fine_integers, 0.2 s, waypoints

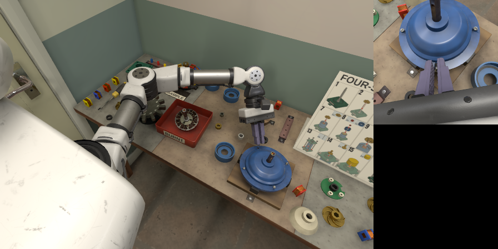R 693 -257 889, -47 -48 -74, -76 64 8, 8. Base. Camera 199 -266 1499, 54 34 -77, 53 -85 -1
69313,-25673,88930,10597,-21858,3119,762,0,0,0

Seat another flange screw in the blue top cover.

69302,-25601,89590,14015,-20558,1364,537,7,16,1
